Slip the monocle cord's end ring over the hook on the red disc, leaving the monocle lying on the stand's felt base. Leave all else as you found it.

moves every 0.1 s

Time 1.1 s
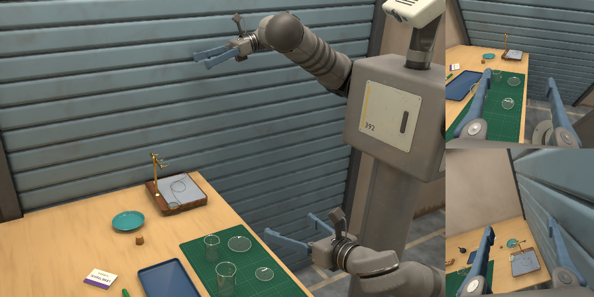C527 R483577567409525466467507594124e542544507 L543649442447522582584507553124e658658395

hold
Re496506499
Re491516497
Re486524496
Re485527497
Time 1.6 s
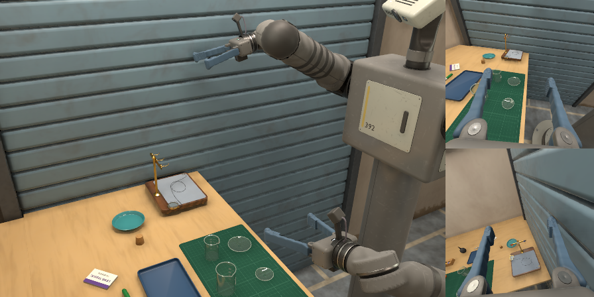C527 R483577567409526467467507594124e540548507 L543649442447522582584507553124e658658395

R498504498501501499460e485540491
R492513491502505495460e486572479
R487523483503508491460e489607472
R483530476503509490468e496630476
R481534472502509490500
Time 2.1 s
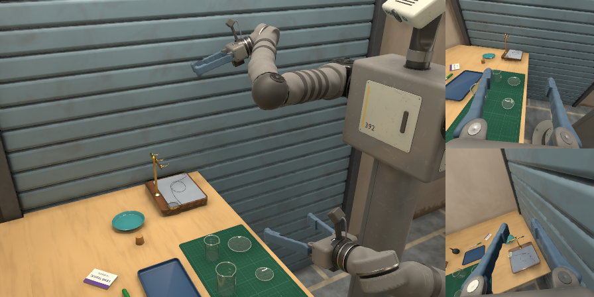C527 R479585562410536476477506597052e534581499 L543649442447522582584507553124e658658395

R480539469502508490500
R480545465502508490500e522627517
R481551464502508490500e534604513
R485556465501508490500e539591518
R489559467501507490500e539585529
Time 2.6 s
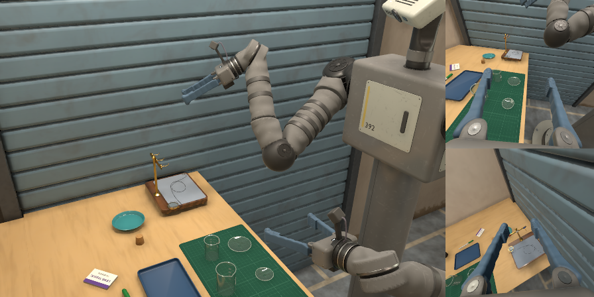C527 R472602550414550488490506599052e544630502 L543649442447522582584507553124e658658395

R495562470501506490500e537582543
R500564473501505491500e536575552
R504566475501504491500e538564550
R506566476501502492500e539554548
R506566475501501492500e540542537
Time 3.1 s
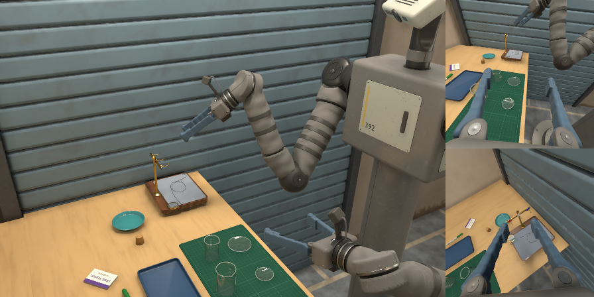C527 R471629538422562496499504600052e560661521 L543649442447522582584507553124e658658395

R505564473501499493500e537534535
R501562470501498493500e535525525
R496560467501497494500e531517513
R490557463501496495500e523511509
R485554465501495496500e512509516
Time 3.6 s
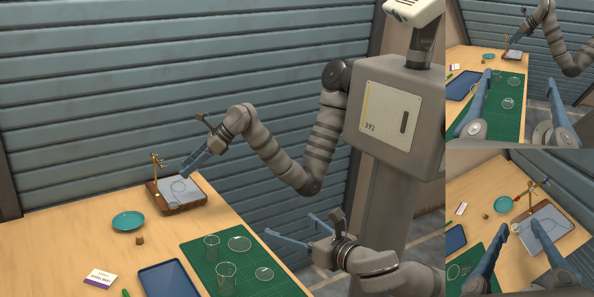C527 R470658523429570496496502600052e575671530 L543649442447522582584507553124e658658395

R479549473501494497500e503507517
R477544483501494497500e498504514
R478536490501493498500
R482527495501494498500
R489515498
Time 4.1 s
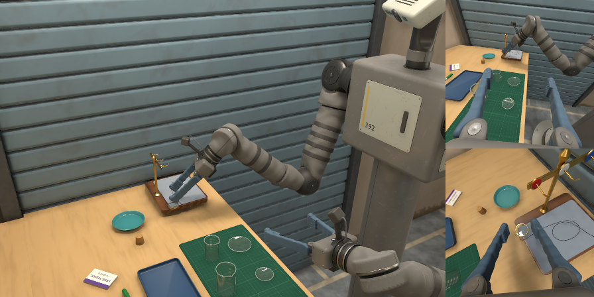C527 R461675517432573492488500599052e574673536 L543649442447522582584507553124e658658395

hold
hold
hold
R498505501501499500500
R496510501
R495516501502500500500
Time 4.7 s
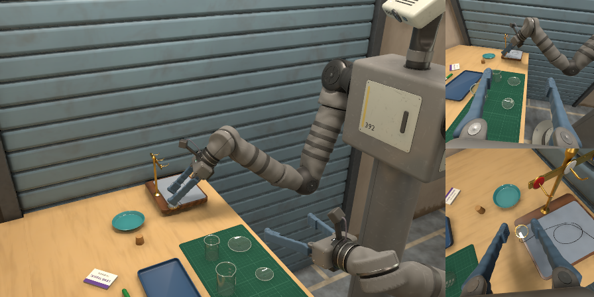C527 R460677517433573491487500599052e574673537 L543649442447522582584507553124e658658395

R495518500
R498516500501500501500
R499511500501500501500
R500506501
hold
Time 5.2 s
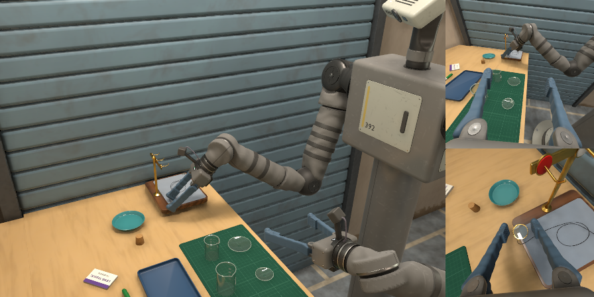C527 R459683517432573492487498599052e576674537 L543649442447522582584507553124e658658395

hold
R500500500500500500481
hold
hold
hold
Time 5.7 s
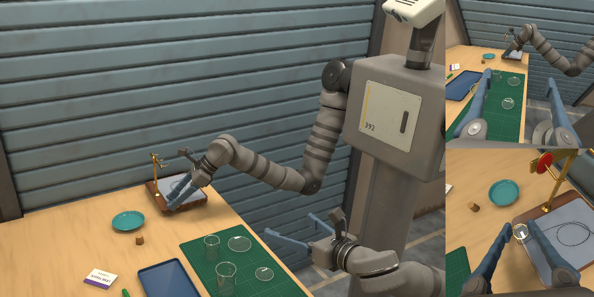C527 R459683517432573493487498599036e576674537 L543649442447522582584507553124e658658395

hold
hold
R500497501
R500495504
R501494509
R501496514
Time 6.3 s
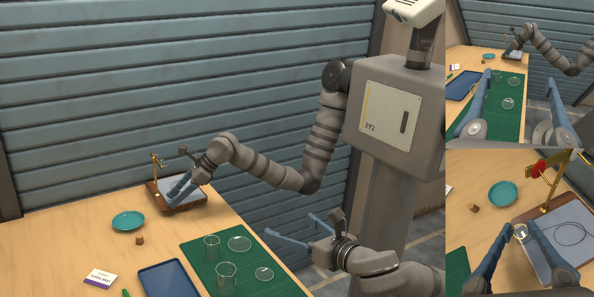C527 R459682519432573493487498599036e575674537 L543649442447522582584507553124e658658395

R502499516499500499500
R502502514498500499500
R502504509
R501505506499500500511
hold
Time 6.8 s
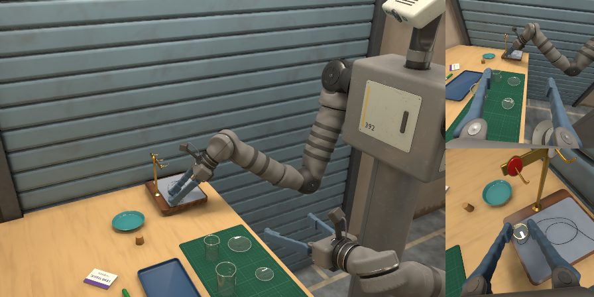C527 R460682523432573491487499599036e576675540 L543649442447522582584507553124e658658395

hold
hold
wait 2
R500493500
R500486501500501500475
R501482509500508500500
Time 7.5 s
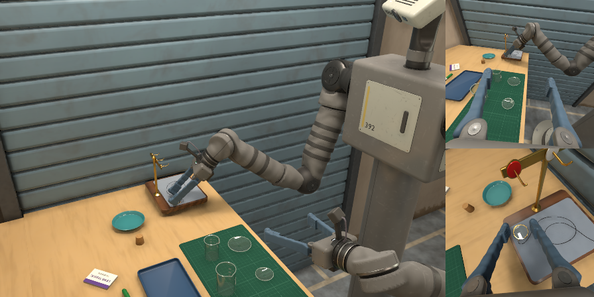C527 R460681524432573491487500599047e576675541 L543649442447522582584507553124e658658395

R502484520499515500500
R504487534499521500500
R505489545500523499500
R506492552500523499500
R506494556501524499500
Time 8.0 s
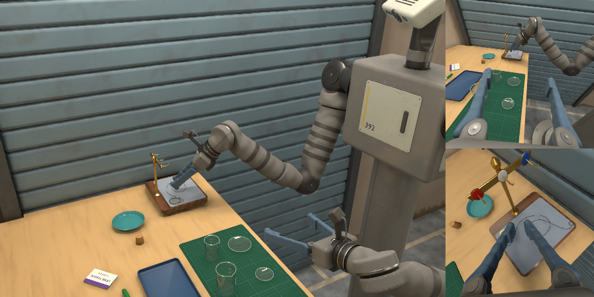C527 R462675538433573509514501599022e574674538 L543649442447522582584507553124e658658395

R506498558501524499500
R507500557500524499500
R507503552500524499500
R506506545500524500500
R505508535501524500500
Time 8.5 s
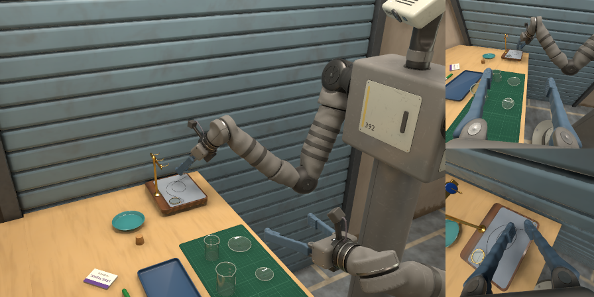C527 R464676561441574531547501588022e573673538 L543649442447522582584507553124e658658395

R504508526501522499500
R503505516501516499500
hold
hold
hold
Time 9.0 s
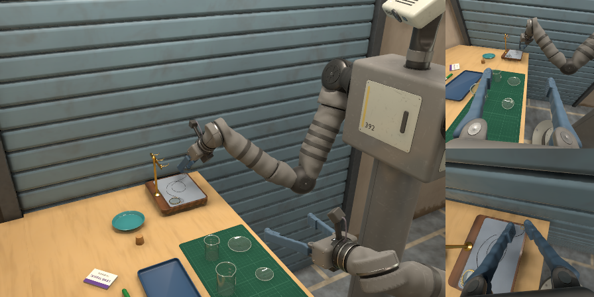C527 R466678568449574543565500576022e570672536 L543649442447522582584507553124e658658395

hold
R500509501500500500492
R500517502
R500518502
R500513501
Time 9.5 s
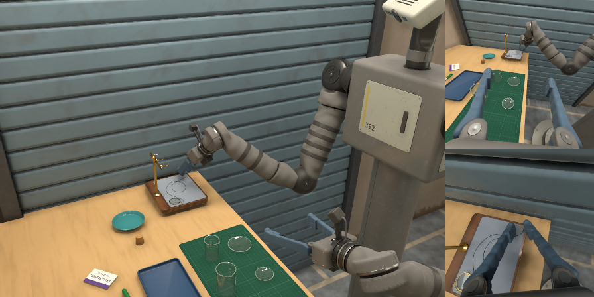C527 R466682569449574544565500576014e572673537 L543649442447522582584507553124e658658395

R500507500
hold
hold
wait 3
R502500500
R505500499
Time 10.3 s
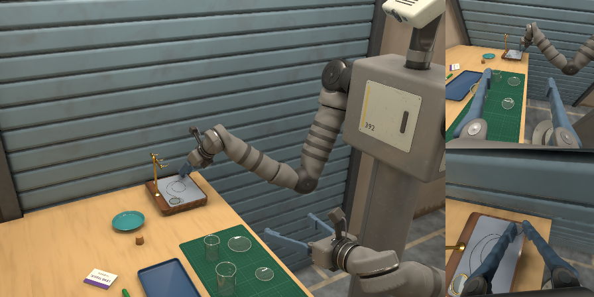C527 R466683569449574544565500576014e573673538 L543649442447522582584507553124e658658395

R511501498
R516501497
R519501496
R520500495
R517501496
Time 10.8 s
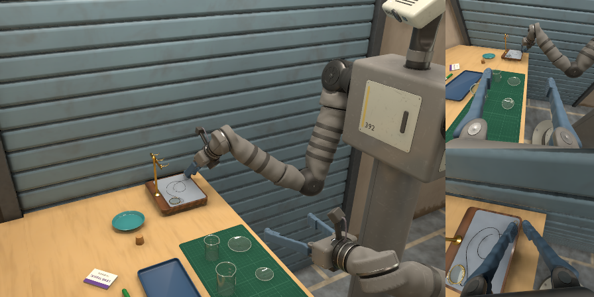C527 R472683567449574543565500576014e579675536 L543649442447522582584507553124e658658395

R513500498499501501500
R508499499495504504500
R504497499491506508500
R502497500488508510500
R500499499486509512500
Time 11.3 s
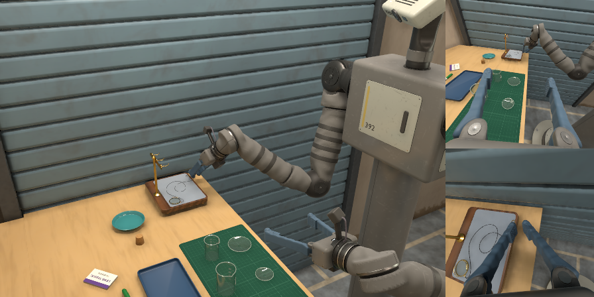C527 R476683567446574540569511572014e584676536 L543649442447522582584507553124e658658395

R500500498486509512500e512504507
R500501498486509512500e513506515
R499501498486509512500e513507521
R498500497486509513500e513506516
R498500497485509513500
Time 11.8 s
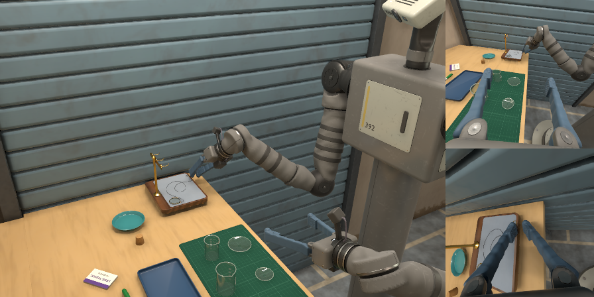C527 R475683566439571534573535559014e589678541 L543649442447522582584507553124e658658395

R498500496485509513500
R497502496486509512500e515503505
R497503496487509512500e514504512
R498503497491506508500e511504513
hold
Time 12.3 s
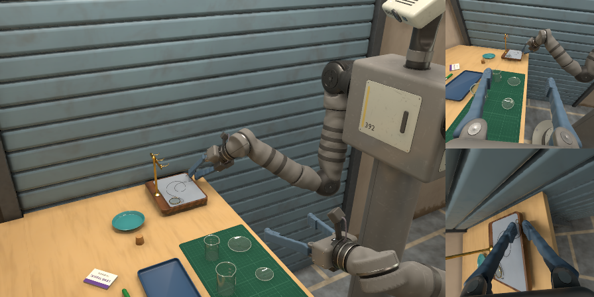C527 R474684564430565529571560538014e595679544 L543649442447522582584507553124e658658395

hold
hold
hold
R499502499
R498504499500500500486
hold
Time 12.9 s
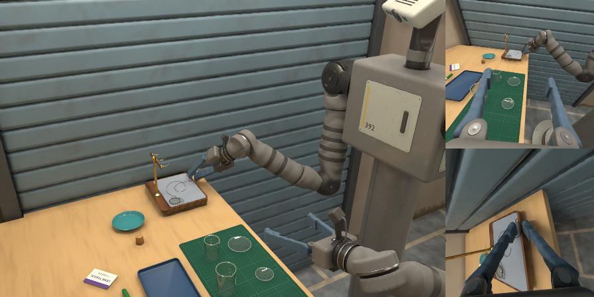C527 R474684564429565528570561537014e595679544 L543649442447522582584507553124e658658395

R499503499
hold
hold
hold
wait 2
R500493499504494498500
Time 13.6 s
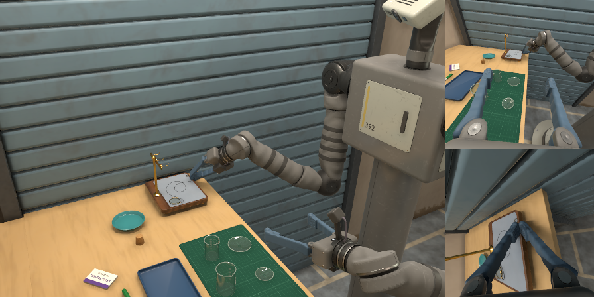C527 R474685564429565528570561537000e595679544 L543649442447522582584507553124e658658395

R500484499508487496500
R499471497512483495500
R499462495513481495500
R497455489513481494500
R495451484513481494500
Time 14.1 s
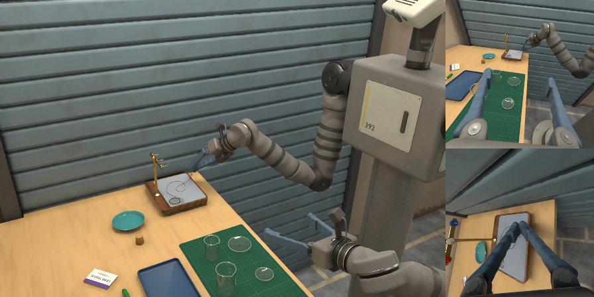C527 R473673562428566522563549560000e588680552 L543649442447522582584507553124e658658395

R493449479513481494500
R492450475513481494500e445486514
R491455470513481494500
R490460464513481494500
R488468459513481493500
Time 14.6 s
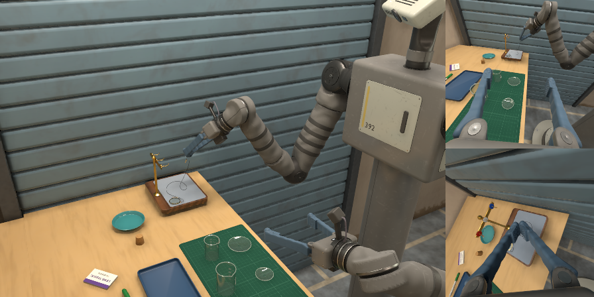C527 R470655552428568516548532582000e566674557 L543649442447522582584507553124e658658395

R487475457513481493500
R488483460513481494500
R490488465513481494500
R493492473513480494500e474484506
R495494481512481494500e477485511
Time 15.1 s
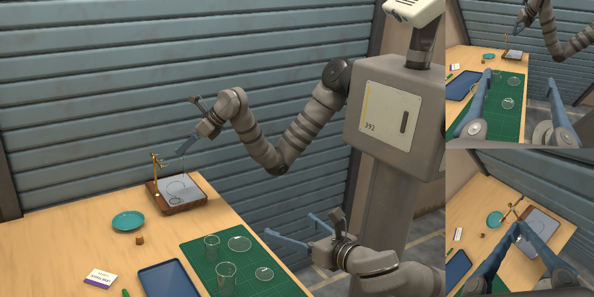C527 R465645534432573510522507597000e550665556 L543649442447522582584507553124e658658395

R497496489508487496500e485490510
hold
hold
hold
hold
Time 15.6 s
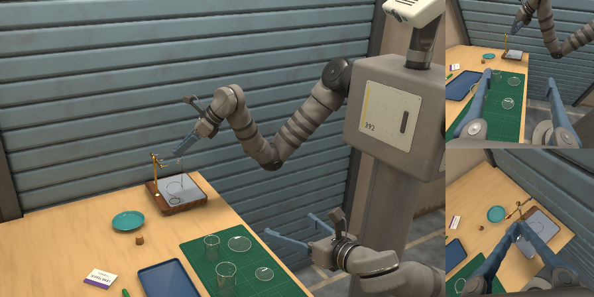C527 R464644531434574508511500599000e546662559 L543649442447522582584507553124e658658395

hold
hold
hold
hold
hold
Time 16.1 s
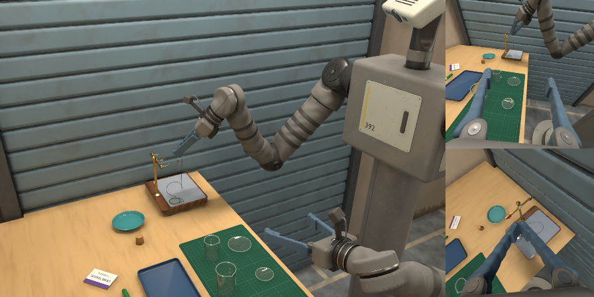C527 R464644531434574507511500599000e546662559 L543649442447522582584507553124e658658395

hold
hold
hold
hold
hold
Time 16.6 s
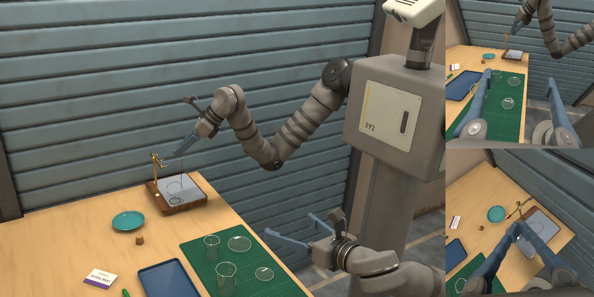C527 R464644531434574507511500599000e546662559 L543649442447522582584507553124e658658395

hold
hold
hold
hold
hold
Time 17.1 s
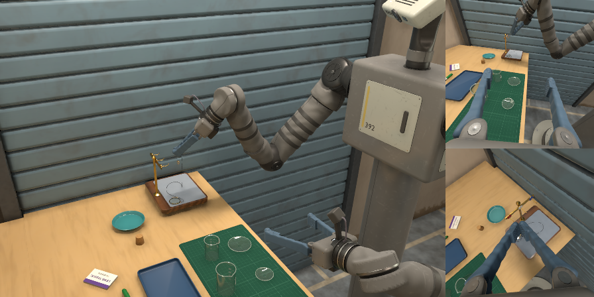C527 R464644531434574507511500599000e546662559 L543649442447522582584507553124e658658395

R496500499500503500500
R491499498500506500500
R486498496500509500500
R484498495500510500500
R486498495500510500500
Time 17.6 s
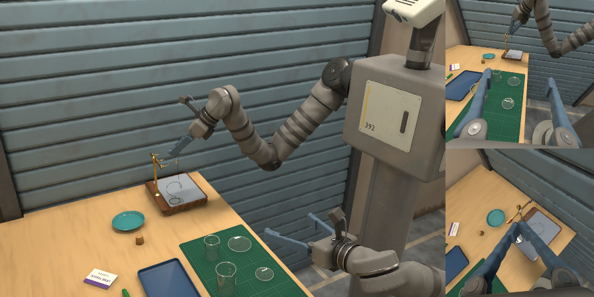C527 R461644531434575512518500598000e544660555 L543649442447522582584507553124e658658395

R490499496501509500500e498495479
R494500497e502499479
R495500497500503501500e504500481
R495501497e503500488
R495501497
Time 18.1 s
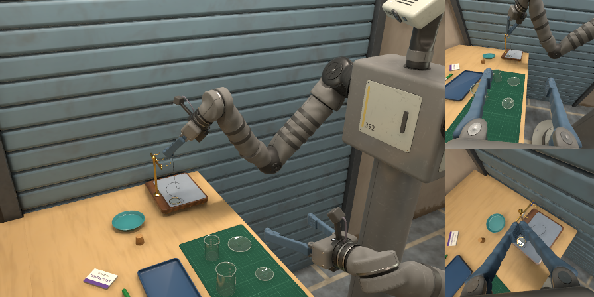C527 R457644529436574519528500596000e543659547 L543649442447522582584507553124e658658395

R495502497
R495502497
R495503497
R495503497
R496504498
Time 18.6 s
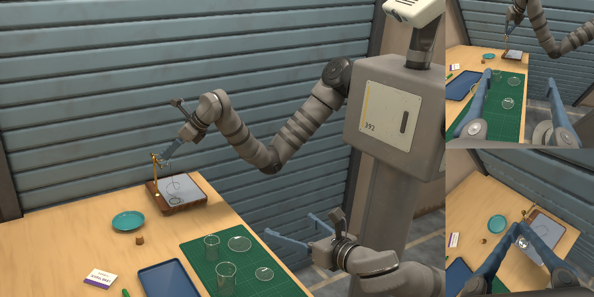C527 R455645528436574519528500596000e543659546 L543649442447522582584507553124e658658395

R496504498
hold
hold
hold
hold
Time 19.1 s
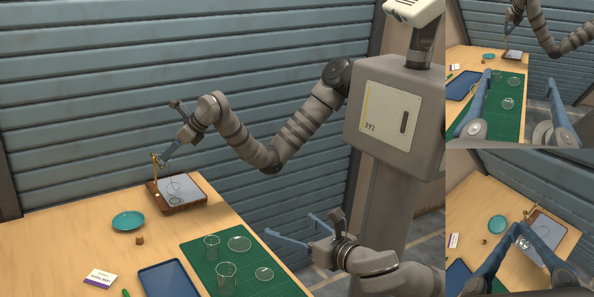C527 R454646527436574519528500596000e544659546 L543649442447522582584507553124e658658395

hold
hold
hold
hold
hold
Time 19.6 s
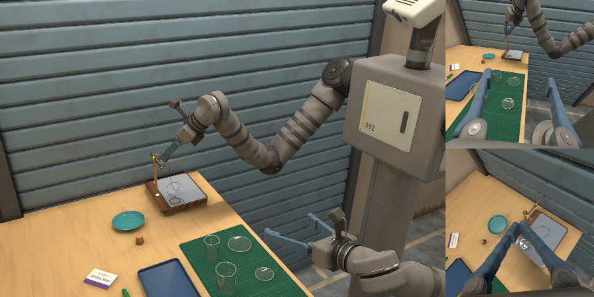C527 R454646527436574519528500596000e544659546 L543649442447522582584507553124e658658395

hold
R502501497
R504502495
R505503492
R505503492500500500516
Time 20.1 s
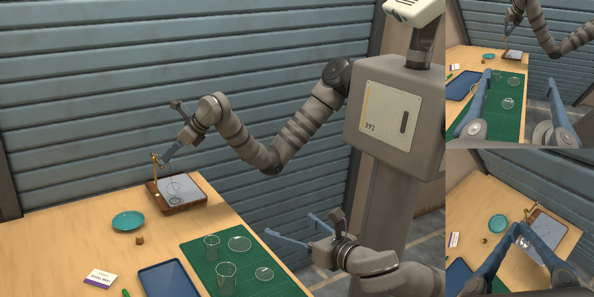C527 R455646526436574519528500596000e544659545 L543649442447522582584507553124e658658395

R504502494
hold
hold
hold
hold
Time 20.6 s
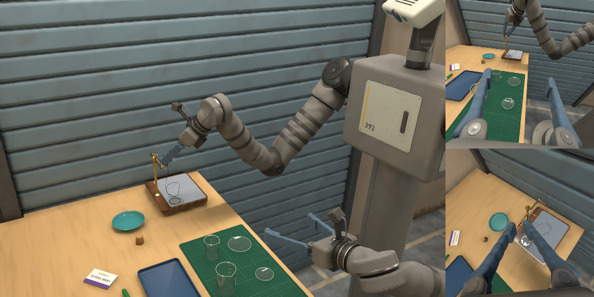C527 R456647524436574519528500596016e545660544 L543649442447522582584507553124e658658395

Re497498504
Re490496517
R499500500e483492531
Re479488540
Re478484542
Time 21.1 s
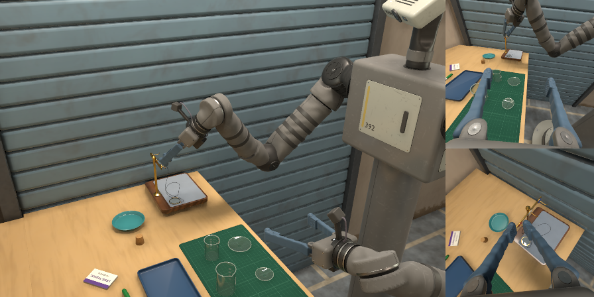C527 R456647524435574519528500596016e541657553 L543649442447522582584507553124e658658395

Re478482540
Re480480537
Re481479534
R502500500e483478531
R507496499e486480525
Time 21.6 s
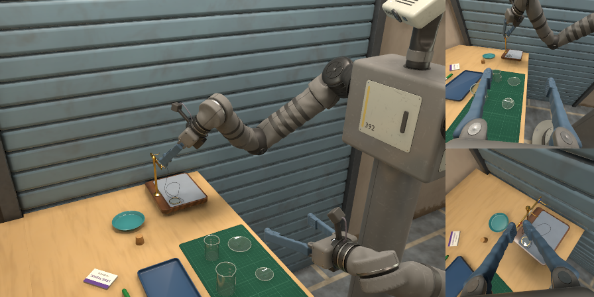C527 R456647524435574519528500596016e532649568 L543649442447522582584507553124e658658395

R514492498
R522486496e483472524
R530482493e472447536
R538481492e465424544
R545483494e467413539
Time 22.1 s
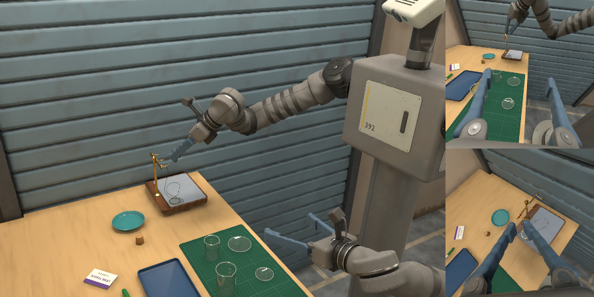C527 R464642522434573519528500596016e523632581 L543649442447522582584507553124e658658395

R548485496e475418527
R549487496e481427514
R544489496e487440504
R537490496e490452498
R524493497e494469497
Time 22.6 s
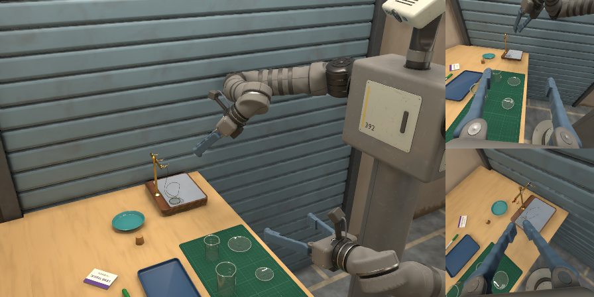C527 R485635519434573519528500596016e515602588 L543649442447522582584507553124e658658395

R512496498e497484497
R505499499500500498500e499495499
hold
hold
hold
